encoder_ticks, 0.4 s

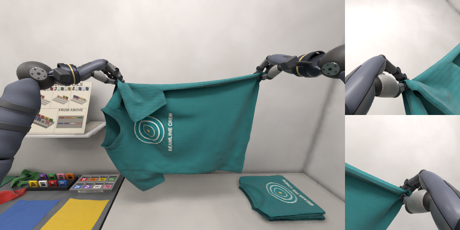R joints 121 58 -79 84 68 -45 28, 660 -339 1534, 78 10 -62, 61 8 79, 0, tips 12 53 118, 23 55 125, 3 60 126, -12 51 122, -28 53 110. L joints 89 39 -30 78 85 -53 -9, 658 207 1524, 65 -53 -54, -41 35 -84, 0, tips 16 -40 125, 22 -52 126, 9 -52 126, -13 -47 122, -27 -49 109. Torso joints 776. Base. Head 0 16. Camera 144 0 1535, 96 0 -28, 0 -100 0
3423,2710,1146,3003,2826,1533,2367,0,12,53,118,23,55,125,3,60,126,-12,51,122,-28,53,110,3057,2494,1701,2940,3015,1444,1949,0,16,-40,125,22,-52,126,9,-52,126,-13,-47,122,-27,-49,109,776,0,0,2048,2047,2231

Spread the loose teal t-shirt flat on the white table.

3379,2685,1136,2953,2776,1598,2389,0,20,78,102,19,33,114,5,45,119,-12,52,122,-28,54,110,3051,2467,1664,2903,2965,1506,1954,0,22,-86,98,18,-26,113,5,-38,118,-13,-47,122,-27,-50,109,776,0,0,2048,2047,2231
